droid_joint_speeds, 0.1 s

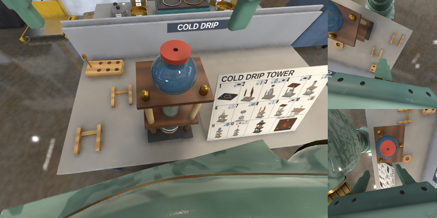R joints 134 35 -73 114 -100 139 -55, 320 -131 1220, 0 0 -100, 100 4 0, 72. L joints 133 34 -89 102 -105 129 27, 422 136 1182, 0 0 -100, -3 100 0, 0. Torso joints 280. Base. Camera 152 -15 1296, 45 -11 -89, -24 -97 0

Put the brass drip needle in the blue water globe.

[0.00, 0.02, 0.00, 0.01, 0.00, 0.00, -0.01, 0.34, 0.00, -0.02, 0.00, -0.01, 0.00, 0.00, 0.01, 1.00, 0.000, 0.000, 0.083, -0.60]
